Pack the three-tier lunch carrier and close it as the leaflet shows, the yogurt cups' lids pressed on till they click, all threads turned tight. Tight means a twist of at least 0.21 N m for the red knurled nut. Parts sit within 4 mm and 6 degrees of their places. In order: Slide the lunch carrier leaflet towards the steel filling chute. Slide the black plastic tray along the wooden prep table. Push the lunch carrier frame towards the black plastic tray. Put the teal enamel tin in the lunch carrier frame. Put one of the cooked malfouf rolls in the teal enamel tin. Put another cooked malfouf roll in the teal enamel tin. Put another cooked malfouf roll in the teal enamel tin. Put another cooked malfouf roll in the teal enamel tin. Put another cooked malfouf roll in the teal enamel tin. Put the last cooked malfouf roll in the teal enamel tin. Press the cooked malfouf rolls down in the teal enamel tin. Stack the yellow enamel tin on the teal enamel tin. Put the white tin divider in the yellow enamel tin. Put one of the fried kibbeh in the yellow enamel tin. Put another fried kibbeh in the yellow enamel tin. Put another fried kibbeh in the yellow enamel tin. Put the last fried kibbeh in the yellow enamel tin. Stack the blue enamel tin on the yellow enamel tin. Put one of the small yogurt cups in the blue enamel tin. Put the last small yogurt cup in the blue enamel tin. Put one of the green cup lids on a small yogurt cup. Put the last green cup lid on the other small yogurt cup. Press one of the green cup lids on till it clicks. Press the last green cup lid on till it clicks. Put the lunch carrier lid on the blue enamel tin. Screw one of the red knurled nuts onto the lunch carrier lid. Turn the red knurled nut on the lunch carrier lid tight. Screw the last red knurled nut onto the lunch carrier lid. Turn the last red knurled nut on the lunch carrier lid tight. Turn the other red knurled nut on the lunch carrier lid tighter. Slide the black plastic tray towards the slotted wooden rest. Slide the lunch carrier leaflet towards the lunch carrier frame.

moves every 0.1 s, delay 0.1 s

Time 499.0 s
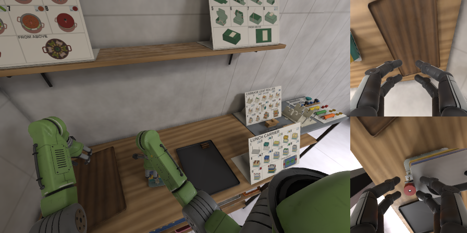C540 R476665335500600500509500600041t518475647i518532645m482524647r482475646e524628280 L389642339492599515401494484027t518521647i518479647m482478647r482522647e429611267

R503475499500500501500i500501501
R503465499500499501500i500499501
R502469500500492500500i500497501
R501480499500484500500i500492501
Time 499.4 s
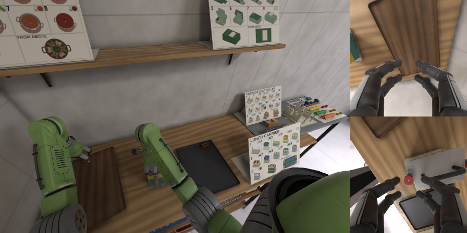C540 R476653335499600500507500600043t518475647i518534646m482524647r482475646e524621280 L389642339492598515401494484027t518521647i518479647m482478647r482522647e428611267

R501490499500477500500i500492500
R502497499500472500500i500493500
R502500499500469500500
R502500499500468500500
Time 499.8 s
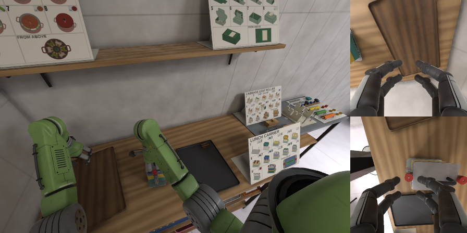C540 R476650335500600500470500595035t518475647i518526647m482524647r482475646e524615280 L389642339492599515401494484027t518521647i518479647m482478647r482522647e428611267

R502500498500469500500
R502500498500469500500
R501500498500469500500
R502500499501469500500
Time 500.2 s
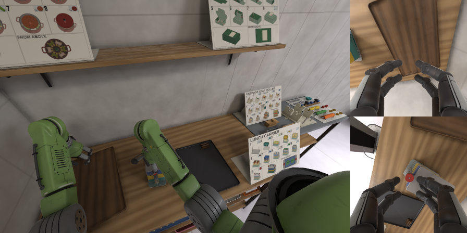C540 R477650335500600500429500571033t518475647i518525647m482524647r482475646e525613279 L389642339492598515401494484027t518521647i518479647m482478647r482522647e428611267

R502501499500469500500
R502500499500469500500e500499500
R502500498500469500500
R501500498500468500500e500503501 Le499499501
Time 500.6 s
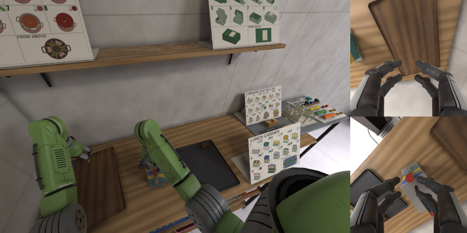C540 R477650334500600500405500531033t518475647i518525647m482524647r482475646e525611279 L389642339492598515401494484027t518521647i518479647m482478647r482522647e428611267

R501500499500468500500
R502500499500469500500e500502501 Le500499501
R502500498500469500500
R502501498500469500500
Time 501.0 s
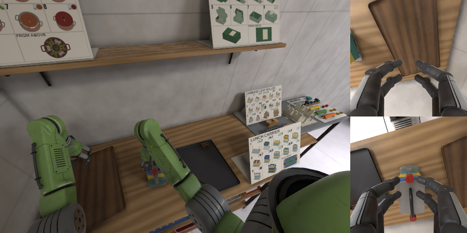C540 R477650334500600500401500484033t518475647i518525647m482524647r482475646e526611279 L389641339492598515401494484027t518521647i518479647m482478647r482522647e428610267

R502500499500469500500
R502500499500469500500
R502500498500469500500
R501500498501469501500
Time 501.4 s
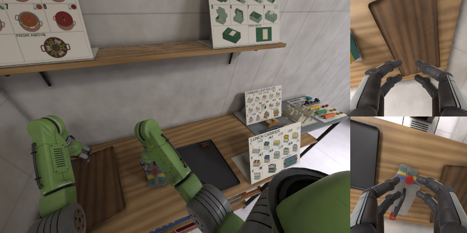C540 R478650334500600500420500440033t518475647i518525647m482524647r482475646e526609278 L389641339492598515401494484027t518521647i518479647m482478647r482522647e428610267

R502501498501468500500
R502500498500468500500
R502500499500469500500
R501500499500469500500
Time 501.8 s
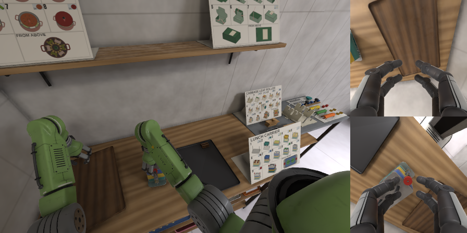C540 R478650334500600500456500410033t518475647i518525647m482524647r482475646e527608277 L389641339492598515401494484027t518521647i518479647m482478647r482522647e428610267

R501500499500469500500
R502500499500469500500
R502500498500468500500
R502500498500468500500
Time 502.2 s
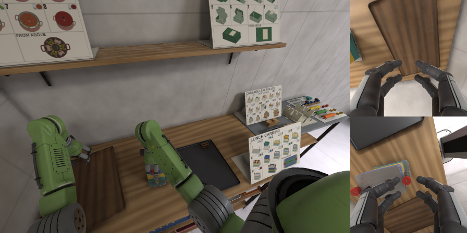C540 R478651333500600500502500400033t518475647i518525647m482524647r482475646e527608277 L389641339492599515401494484027t518521647i518479647m482478647r482522647e428610267

R502500498500469500500
R502501499500469500500
R502501499500468500500
R502500498501468501500
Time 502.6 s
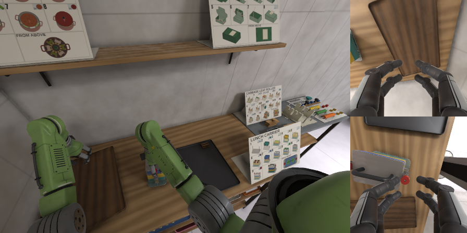C540 R478651333500600500548500412033t518475647i518525647m482524647r482475646e527609277 L389641339492598515401494484027t518521647i518479647m482478647r482522647e428610267

R502500498501469501500
R502501498500469500500
R501500499500469500500
R501500499500469500500
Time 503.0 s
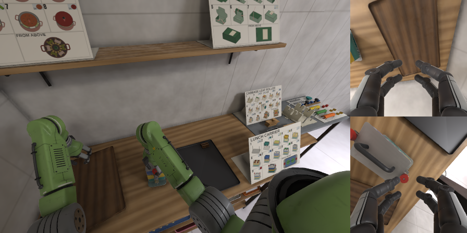C540 R479652333500600500586500449033t518475647i518525647m482524647r482475646e528609276 L389641339492598515401494484027t518521647i518479647m482478647r482522647e428610267

R502500499500469500500
R502500499500468500500
R502500498500468500500
R502500498500469500500
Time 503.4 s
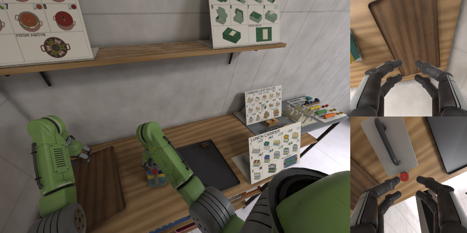C540 R479652333500600500599500488033t518475647i518525647m482524647r482475646e528609276 L389641339492599515401494484027t518521647i518479647m482478647r482522647e428610267

R502500498501469500500
R501500499501469500500
R501501499500468500500
R502501498499468500500
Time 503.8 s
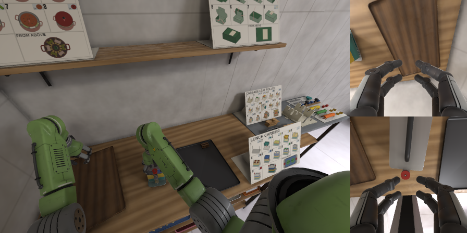C540 R479652333500600501594500535033t518475647i518525647m482524647r482475646e528610276 L389641339492598515401494484027t518521647i518479647m482478647r482522647e428610267

R502500498500469500500
R502501499500470500500
R502509500500472500500
R503517501500474501500
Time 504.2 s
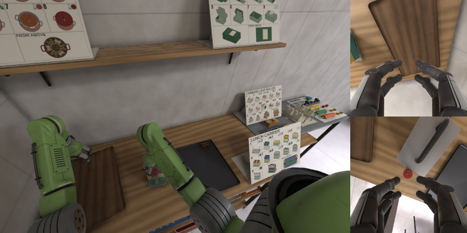C540 R480653332500600500568500573033t518475647i518525647m482524647r482475646e528610275 L389641339492598515401494484027t518521647i518479647m482478647r482522647e428610267

R503520501500478501500
R502519501500483500500
R501515501500490500500
R501511500
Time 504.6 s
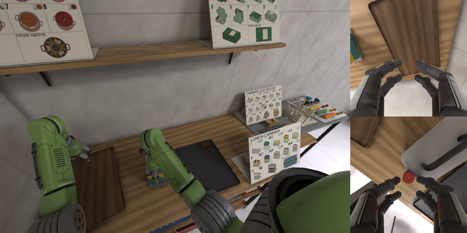C540 R480662333500600500543500590033t518475647i518525647m482524647r482475646e529613275 L389641339492598515401494484027t518521647i518479647m482478647r482522647e428610267

R501505499501499500500
hold
hold
hold
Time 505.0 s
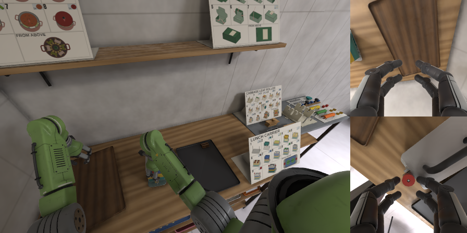C540 R480664333500600500541500591033t518475647i518525647m482524647r482475646e529614275 L389641339492598515401494484027t518521647i518479647m482478647r482522647e428610267

R501500500t500502500i500497500m500497500r500502500
R500500500500501501500t500505500i500495500m500494500r500505500
R500500500i500494500
Rt500505500i500494500m500494500r500505500
Rt500501500i500494500m500494500r500505500
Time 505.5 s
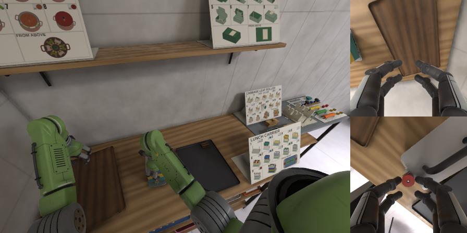C540 R480664333499600500542500591025t518479647i518520647m482519647r482479646e529614275 L389641339492599515401494484027t518521647i518479647m482478647r482522647e428610267

Ri500499500m500494500r500505500
Rm500494499r500505500
Rm500494500r500505500
Rm500495500r500505500
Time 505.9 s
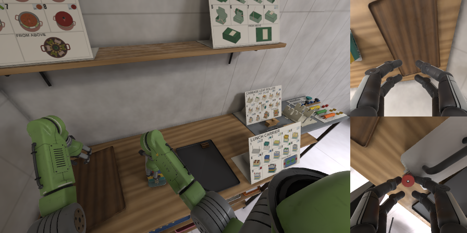C540 R480664334499600500542500591024t518479647i518519647m482513647r482484646e529614275 L389641339492598515401494484027t518521647i518479647m482478647r482522647e428610267

Rm500495500r500505500
Rm500494500r500505500
Rr500505500
Rr500505500
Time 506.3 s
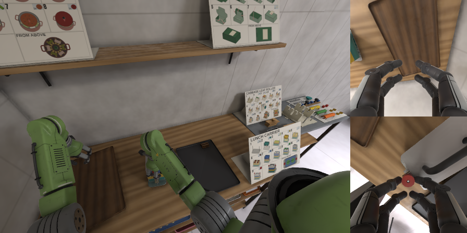C540 R480664334499600500542500591024t518479647i518520647m482507647r482490647e529614275 L389641339492598515401494484027t518521647i518479647m482478647r482522647e428610267

Rr500505500
Rt500514495i500480492m500481490r500518491
Rt500527488i500463480m500465476r500533477
Rt500535480i500452467m500455461r500543463
Ri500454468r500541465
Rt500534480i500453467r500542465
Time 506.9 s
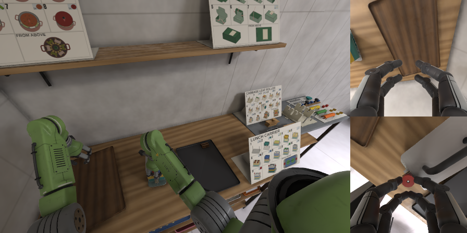C540 R480664333499600500542500591019t518482646i518517646m482504646r482495646e529614275 L389641339492599515401494484027t518521647i518479647m482478647r482522647e428610267

R501498499500500500500r500541466
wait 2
R501499499500503500500
R501499498500507500500
R500500498500513500500
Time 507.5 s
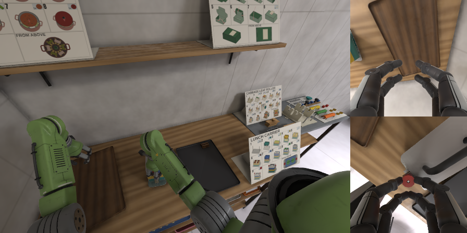C540 R480664333500600500543500590019t518482646i518517646m482504646r482495645e529614275 L389641339492599515401494484027t518521647i518479647m482478647r482522647e428610267

R500501497500518501500
R500501496500520501500
R499501497500520500500
R499500497500516500500
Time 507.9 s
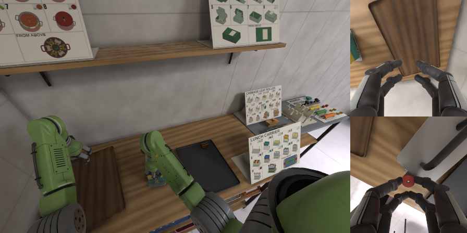C540 R479664333499600500563500577019t518482646i518517646m482504646r482495645e529616275 L389641339492598515401494484027t518521647i518479647m482478647r482522647e428610267

R500500498500510500500
hold
hold
R501500498499504500500
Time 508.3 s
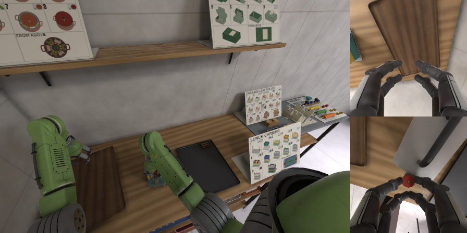C540 R479664332499600500575500566019t518482646i518517646m482504646r482495645e529617274 L389641339492598515401494484027t518521647i518479647m482478647r482522647e428610267

R500500498499508500500
R499500498500513500500
R499500497500518500500
R498500497500520500500
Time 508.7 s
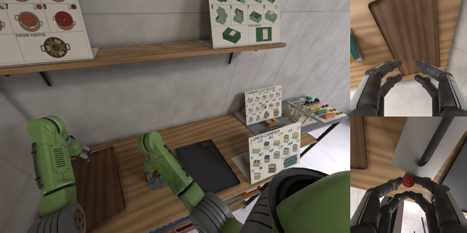C540 R478664332500600500582500558019t518482646i518517646m482504646r482495645e529617275 L389641339492599515401494484027t518521647i518479647m482478647r482522647e428610267

R498500497500520500500
R498500497500516500500
R499500498500510500500
hold
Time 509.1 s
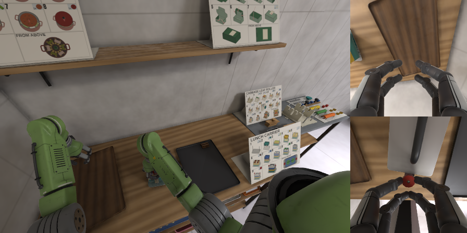C540 R477664331500600500594500533019t518483646i518518646m482504646r482495645e528619275 L389641339492599515401494484027t518521647i518479647m482478647r482522647e428610267

hold
R500500498499503500500
R499500498499507500500
R498500498500513501500i499453468
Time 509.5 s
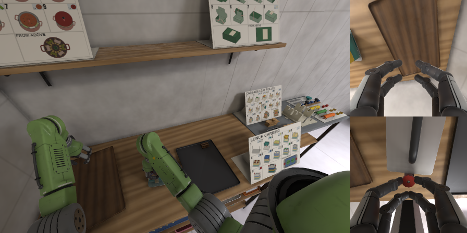C540 R477664331500600500596500529019t517483646i518518646m482504646r482495645e528619275 L389641339492598515401494484027t518521647i518479647m482478647r482522647e428610267

R498500498500519501500t501533482i499453468
R497500498500521500500i499453468
R497500498500520500500i499453468
R498500498500516500500i498453468
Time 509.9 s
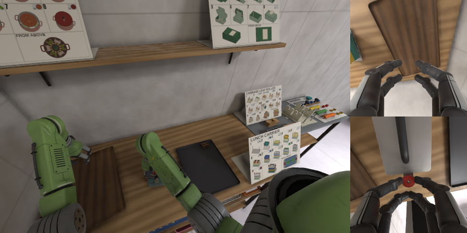C540 R476664331500600500600500501019t517483646i518518646m482504646r482495645e527621275 L389641339492598515401494484027t518521647i518479647m482478647r482522647e428610267

R498500498499510500500i498453467
R499500498499505501500i498453467
R500500498500502501500i498453468
Ri498453468
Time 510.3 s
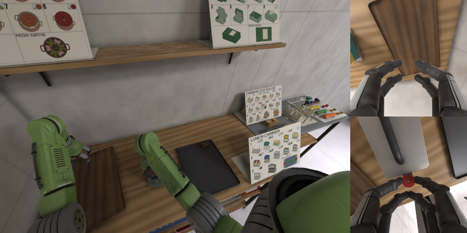C540 R475664331500600500599500489019t517483646i518518646m482504646r482495645e526621276 L389641339492598515401494484027t518521647i518479647m482478647r482522647e428610267

Ri498453467
Ri498453467
R499500498500503500500i498453467
R498500499500507500500i498453467
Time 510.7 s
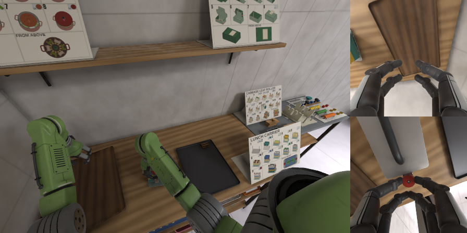C540 R475664331500600500599500488019t517482646i518518646m482504646r482495645e526621276 L389641339492598515401494484027t518521647i518479647m482478647r482522647e428610267

R498500499499513500500i498453468
R497500499499519500500i498453468
R496500499500522501500t502533481i498453467
R496500499500521501500i498453467
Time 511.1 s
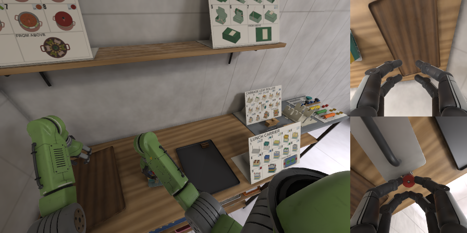C540 R474664331500600500593500464019t517483646i518518646m482504646r482495645e525622277 L389641339492598515401494484027t518521647i518479647m482478647r482522647e428610267

R497500499500516500500i498453468
R498500499500510500500i497453468
Ri497453467
R499500499i497453467
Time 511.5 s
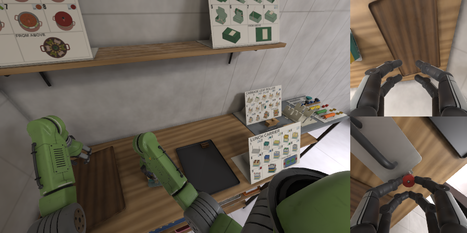C540 R473664331500600500587500450019t518482646i518518646m482504646r482495645e524623277 L389641339492598515401494484027t518521647i518479647m482478647r482522647e428610267

Ri497452468
Ri497452468
R499500499500502500500i497452467
R499500499500506500500i497452467
R498500500500511501500i497452467
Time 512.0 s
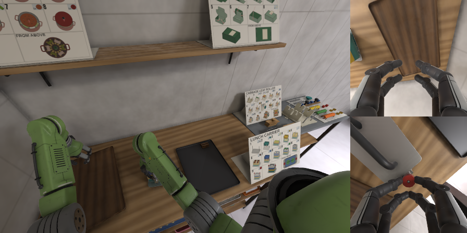C540 R473664332500600500586500449019t518482646i518518646m482504646r482495645e524623277 L389641339492598515401494484027t518521647i518479647m482478647r482522647e428610267

R497500501500517501500i497452467
R497500501500522500500i497452467
R497500500499520501500i497453467
R497500498499514501500t499532482i497457470
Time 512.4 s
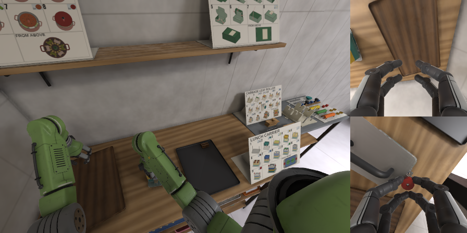C540 R473664333500600500570500429014t520484645i518514645m482504646r482495645e523624278 L389641339492598515401494484027t518521647i518479647m482478647r482522647e428610267

R498500497500507500500i497457470
Ri497457470
Ri498457470
Ri498457470
Rt500525488i498465480m500464474r500534476
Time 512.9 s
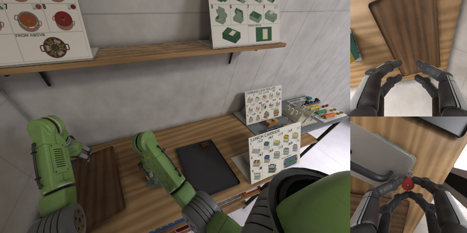C540 R472664333500600500563500423015t519484645i518514645m482504646r482495645e523625278 L389641339492598515401494484027t518521647i518479647m482478647r482522647e428610266

Rt500509497i499487495m500486493r500513494
Rt500499500i500500501m500501500r500499500
Rt500499500i500501500
Rt500499500i500501500m500501500r500499500
Rt500499499i500501499m500501499r500499499
Rt500495500i500503499m500506500r500494500
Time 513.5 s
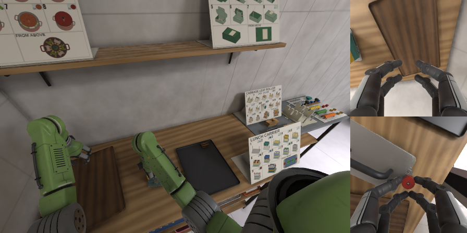C540 R472665332500600500563500422022t519481646i518519647m482507647r482492646e523625279 L389641339492598515401494484027t518521647i518479647m482478647r482522647e428610267

Rt499490500i500505499m500513500r500486500
Rt499492501i500505500m500516500r500486501
Rt499497501i500505500m500512500
Rt500502500i500501500
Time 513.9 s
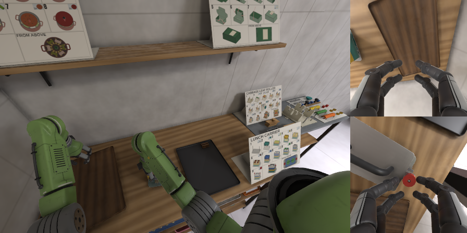C540 R472665332500600500563500423037t519472646i518525646m482519646r482480646e523625279 L389641339492598515401494484027t518521647i518479647m482478647r482522647e429610267

R500499499500496501500t500504500i500498500r500498500
R500498498500492500500
R500498497500485500500r500499500
R501498496500479500500
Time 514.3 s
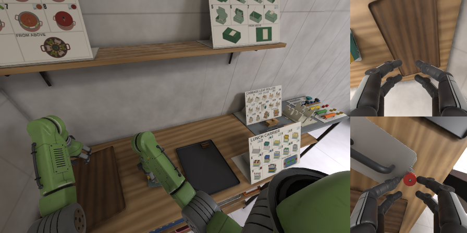C540 R472664332500600500570500428033t518476646i518525646m482523647r482477647e523624279 L389641339492598515401494484027t518521647i518479647m482478647r482522647e428610267

R503499496500475500500
R504499497500474500500i500498500
R503499498500480500500
R503499499500488500500i500497500
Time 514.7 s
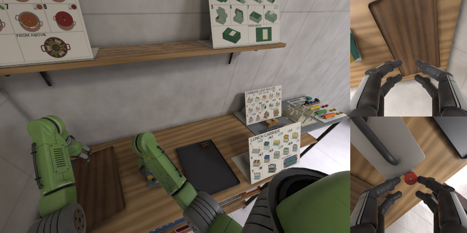C540 R472664331500600500591500458033t518476646i518525647m482523647r482477647e524622278 L389641339492598515401494484027t518521647i518479647m482478647r482522647e428610267

hold
R501500500i500496500
hold
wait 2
R503499500501499501500t500504500i500498499m500495500r500505500
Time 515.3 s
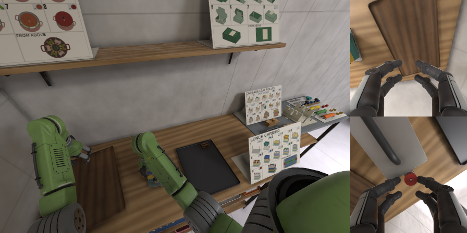C540 R473664331500600500593500464033t518476646i518525647m482523647r482477647e525622277 L389641339492598515401494484027t518521647i518479647m482478647r482522647e428610267

R505499501
Rm500495500r500505500
R502500499t500504501m500495500r500505500
Rm500495500r500505500
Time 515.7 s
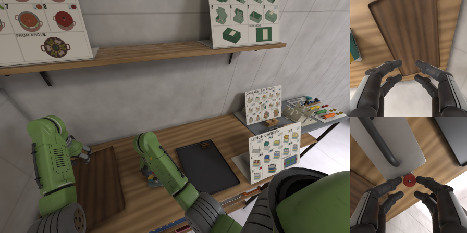C540 R474664331499600500594501465027t518480646i518523646m482519647r482481647e526622277 L389641339492599515401494484027t518521647i518479647m482478647r482522647e428610267

Rt500504500m500495500r500505500
Rt500501500m500495500r500505500
Rm500495500r500505500
Rm500495500r500505500
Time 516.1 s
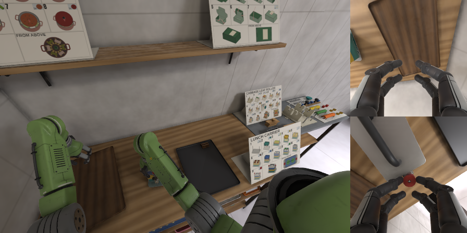C540 R474664331499600501594501465024t518482647i518523646m482513647r482486647e526622277 L389641339492599515401494484027t518521647i518479647m482478647r482522647e429610267

Rm500495500r500505500
Rm500495500r500505500
Rm500495500r500505500
Rt500514494i500482494m500483491r500517491
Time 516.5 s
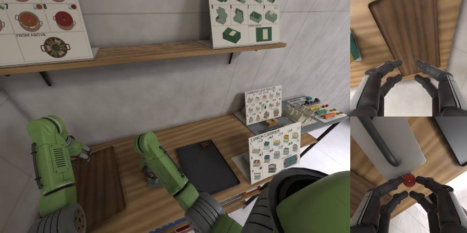C540 R474664331499600500594501465025t518482647i518523646m482508647r482492647e526622276 L389641339492598515401494484027t518521647i518479647m482478647r482522647e428610267

Rt500527486i500464482m500468477r500533477
Rt500535479i500454471m500458464r500542464
hold
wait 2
R501499500500503500500
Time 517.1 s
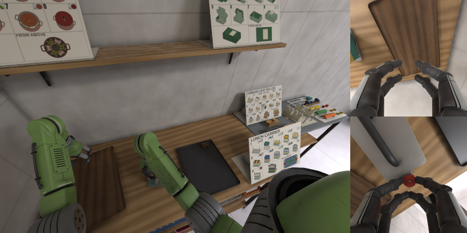C540 R474664331499600500594501465019t519485646i518520645m482504645r482496645e526622276 L389641339492599515401494484027t518521647i518479647m482478647r482522647e429610267

R501499500500508500500
R500500500500513500500
R499501500500517500500
R499500500500516500500
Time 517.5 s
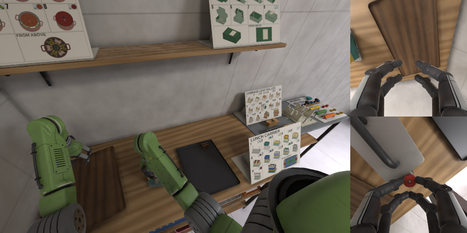C540 R474664332499600500588501452019t518485646i518520645m482504645r482496645e525623277 L389641339492599515401494484027t518521647i518479647m482478647r482522647e429610267

R500500500500511500500
R500500499500506500500
hold
hold
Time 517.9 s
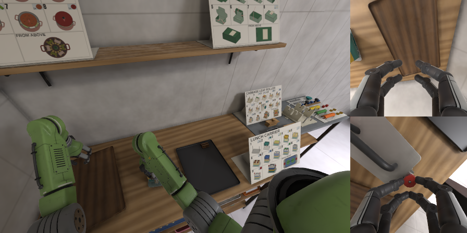C540 R473664332500600501581501441019t516485646i518520645m482504645r482496645e524624278 L389641339492598515401494484027t518521647i518479647m482478647r482522647e428610267

Rt502526487i499464481m500467477r500533477
Rt501509497i500486496m500487494r500513494
Rt500499500i500500501m500500501r500500501
Rt500499500i500501500m500501500r500499500
R501501499t500499499i500501499m500501499r500499499
Rt500499500i500501500m500501499r500499499
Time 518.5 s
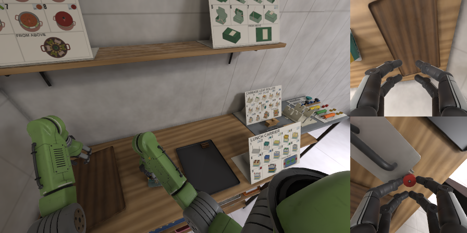C540 R473664332500600500581501441024t516483646i518522646m482507646r482493646e524624278 L389641339492598515401494484027t518521647i518479647m482478647r482522647e428610267

Rt501495500i500505500m500507500r500494500
Rt502490500i500510500m500516500r500485500
Rm500515501r500485501
Rt501497501i500504501m500511501r500488501
